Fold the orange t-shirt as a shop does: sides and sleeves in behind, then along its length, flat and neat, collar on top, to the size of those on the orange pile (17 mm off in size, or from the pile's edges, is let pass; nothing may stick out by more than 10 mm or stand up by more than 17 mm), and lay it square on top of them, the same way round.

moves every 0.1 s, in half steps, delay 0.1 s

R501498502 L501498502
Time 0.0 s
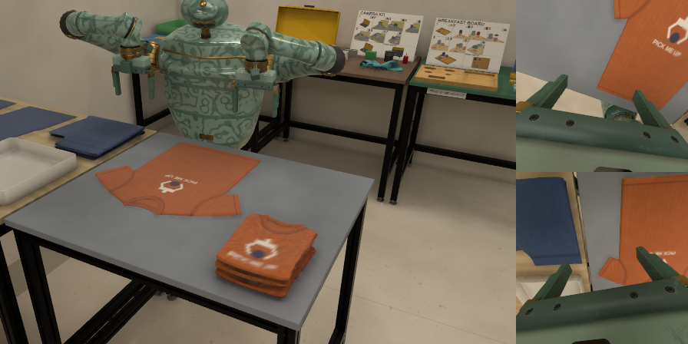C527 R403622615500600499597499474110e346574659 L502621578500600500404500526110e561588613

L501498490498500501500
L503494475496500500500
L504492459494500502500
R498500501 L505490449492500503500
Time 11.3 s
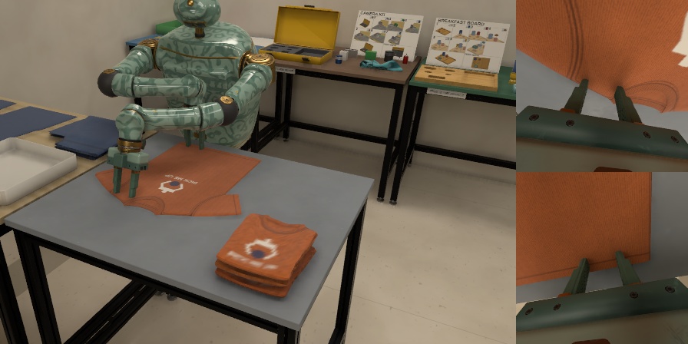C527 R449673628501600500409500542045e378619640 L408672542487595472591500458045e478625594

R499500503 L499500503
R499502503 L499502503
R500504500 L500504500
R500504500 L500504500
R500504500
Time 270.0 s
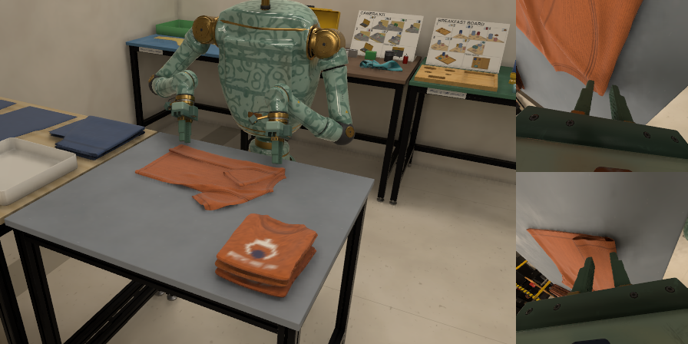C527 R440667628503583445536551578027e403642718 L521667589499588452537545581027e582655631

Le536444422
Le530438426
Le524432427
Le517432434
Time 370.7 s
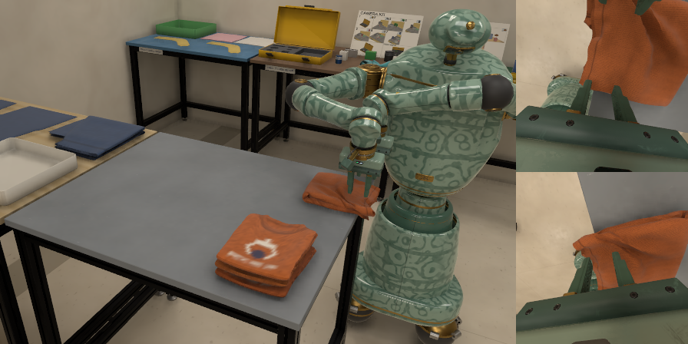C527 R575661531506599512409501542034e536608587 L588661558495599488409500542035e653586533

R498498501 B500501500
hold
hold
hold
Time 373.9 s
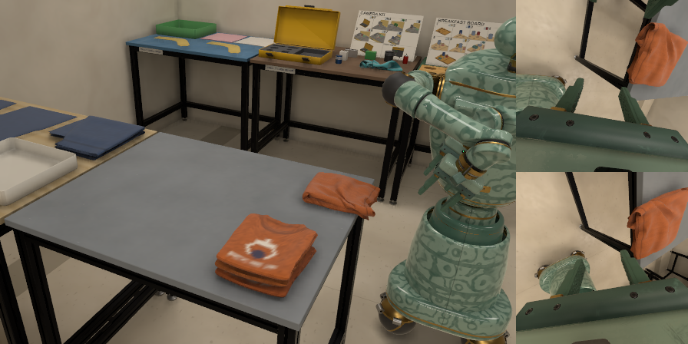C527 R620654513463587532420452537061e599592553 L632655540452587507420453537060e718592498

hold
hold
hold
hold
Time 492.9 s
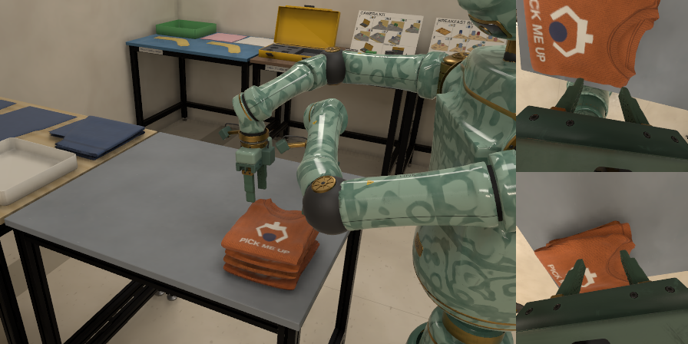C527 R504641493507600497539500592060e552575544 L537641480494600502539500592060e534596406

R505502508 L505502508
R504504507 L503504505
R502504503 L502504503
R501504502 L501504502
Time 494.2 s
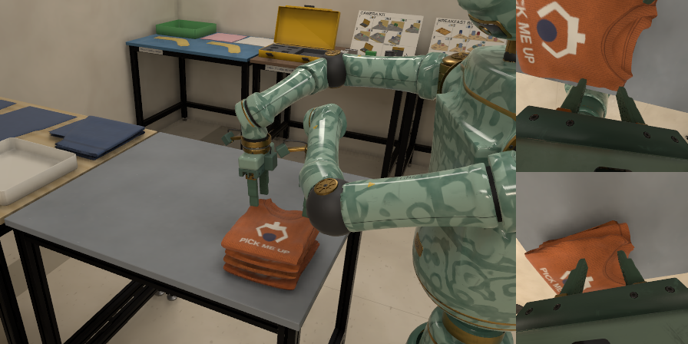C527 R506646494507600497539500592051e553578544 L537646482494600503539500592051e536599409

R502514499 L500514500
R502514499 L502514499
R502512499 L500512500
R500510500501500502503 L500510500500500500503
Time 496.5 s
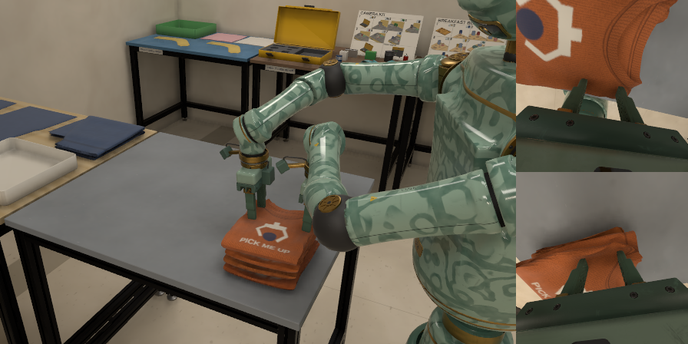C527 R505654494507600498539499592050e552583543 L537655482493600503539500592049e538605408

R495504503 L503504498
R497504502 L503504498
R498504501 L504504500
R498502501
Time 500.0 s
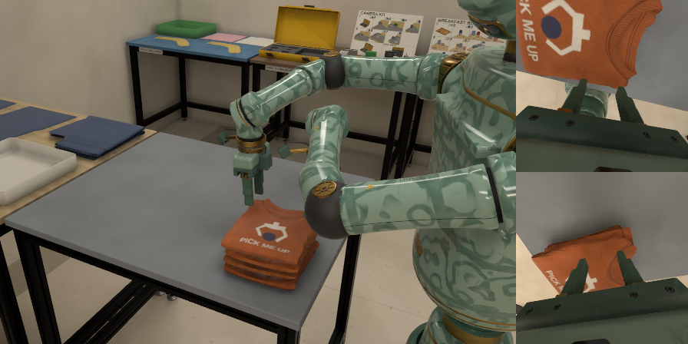C527 R503643493507600498539500592050e551577543 L537644480493600503539500592049e534598407

R495468489 L494466487
R494470487 L494468487e490482492
R495472484 L494470487e492484491
R495472484 L495472484e491480489
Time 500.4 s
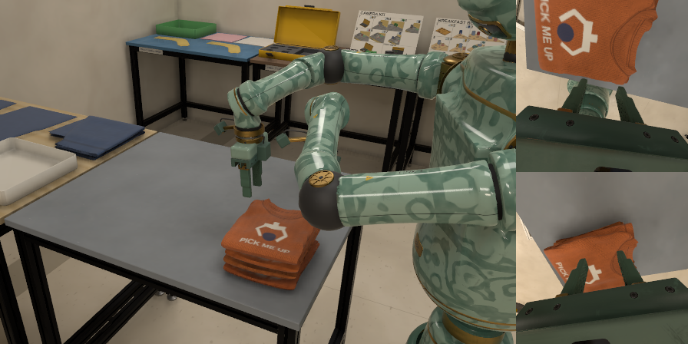C527 R501636490507600498539500592050e550573541 L536636478493600503539500592049e532593405

R493472485 L494472483e490480488
R495476484 L494476483
R494476483 L493478485
R495478484 L493480485
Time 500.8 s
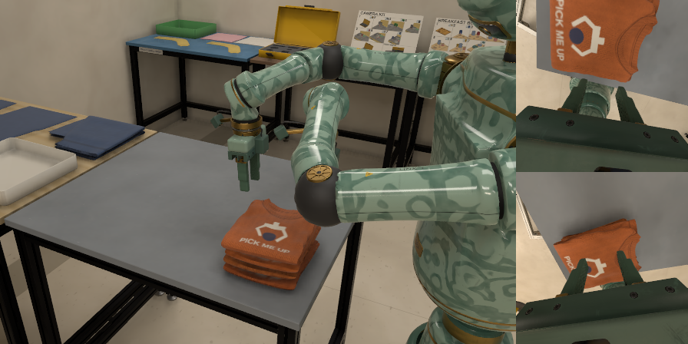C527 R500630487507600498539500592050e548569537 L534630474493600503539500592049e529588401

R496482486 L496482486
R497490492 L500490493
L499496498
hold
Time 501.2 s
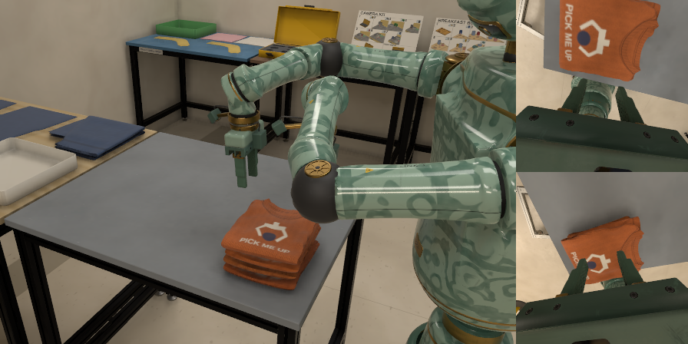C527 R499627484507600498539500592050e547568536 L533627472493600503539500592049e528586399

hold
R508492505500500500507 L505494492500498500507
R514484510500500500517 L508486483500498500518
R518478512 L510480479
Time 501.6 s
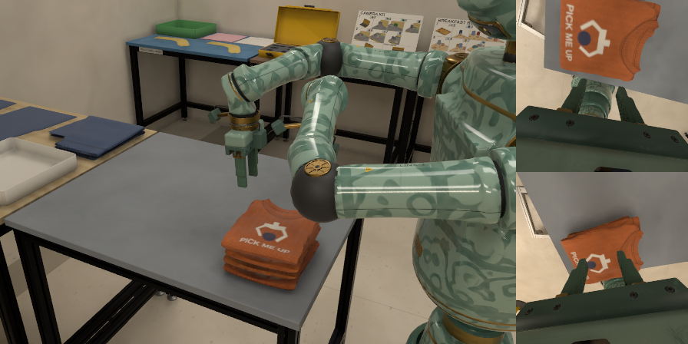C527 R499627485507600498539500592056e547567536 L533626471493600503538500592056e528585399

R521476515500500500513 L511476476500500500512
R522474519 L510472472
R525472520500500500513 L511472469500500500513
R525470520 L513470468e494478476
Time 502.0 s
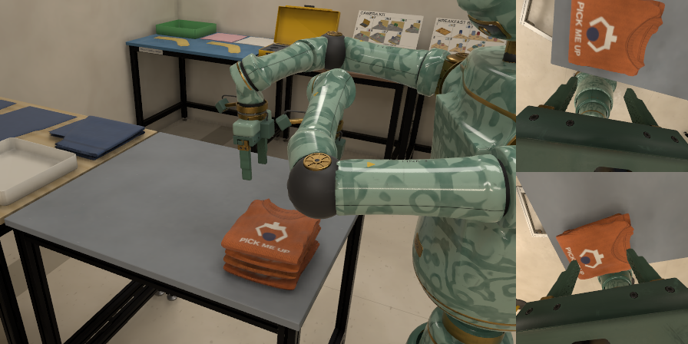C527 R503622488506600497539500592080e550564541 L535621466493600503538500592079e526580394

R525470520499500498510 L514470470499500498510
R524472518 L512474471
R523474516502500499507 L510476472497500499508
R519480514502500499500 L509478477
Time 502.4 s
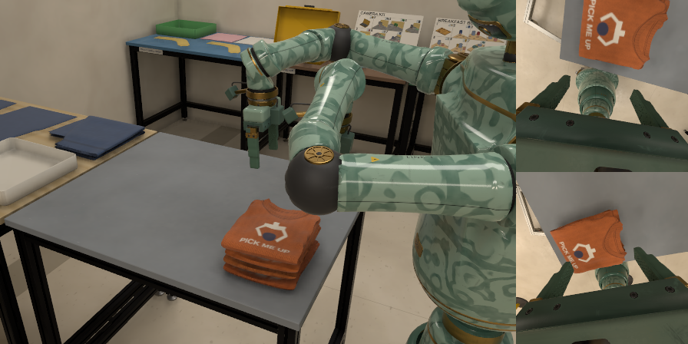C527 R509615492506600497539500592103e554560547 L538615459493600503538500592102e524575388

R514484510 L508484483500500500500
R509490506 L505492490
L502496496
L500498500
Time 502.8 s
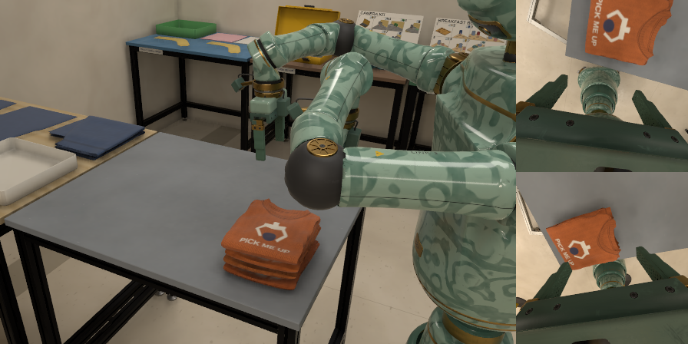C527 R512612495507600497539500592110e557558549 L539612455493600503538500592110e524571385

hold
hold
hold
hold
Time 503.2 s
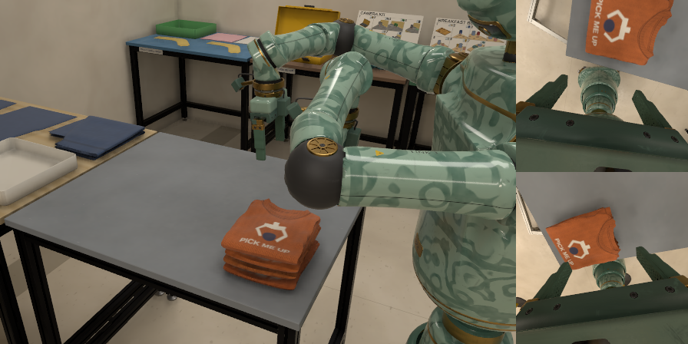C527 R512612495507600497539500592110e557558549 L539612455493600503538500592110e524571385

hold
hold
hold
hold
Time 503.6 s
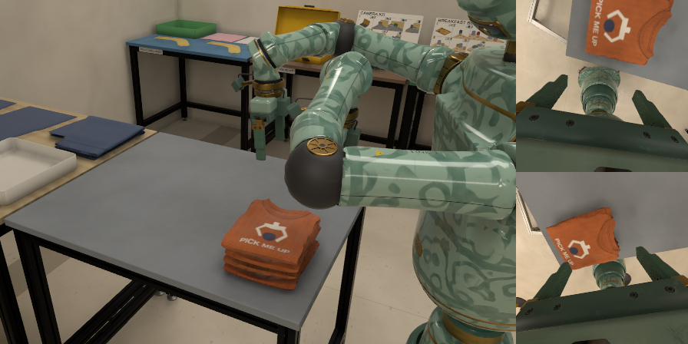C527 R512612495507600497539500592110e557558549 L539612455493600503538500592110e524571385

hold
hold
hold
hold
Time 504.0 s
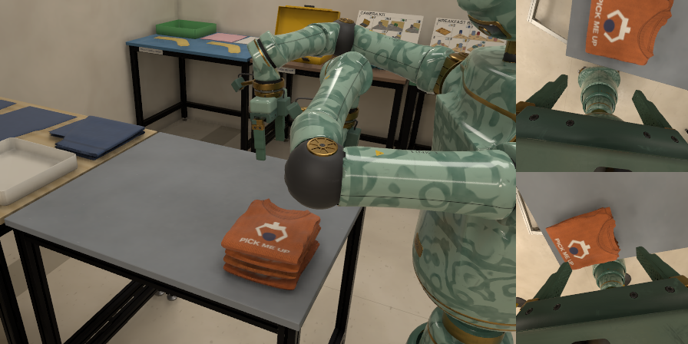C527 R512612495507600497539500592110e557558549 L539612455493600503538500592110e524571385

done
